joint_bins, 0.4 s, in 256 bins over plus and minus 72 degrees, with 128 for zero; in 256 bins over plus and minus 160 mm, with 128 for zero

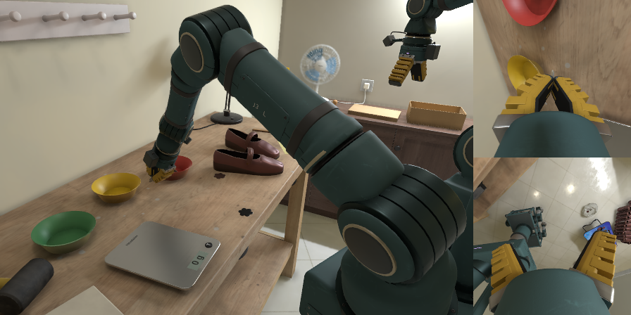R joints 5 -10 -14 115 -23 69 -12, 350 -390 361, 0 0 -100, 0 -100 0, 87. L joints -3 53 -6 85 -63 22 -27, 719 197 92, 48 11 -87, -85 -17 -49, 0. Torso joints 187. Camera -79 550 536, 71 -57 -41, -62 -79 3

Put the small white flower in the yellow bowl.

128 128 128 128 128 128 128 254 152 142 153 94 146 148 81 0 128
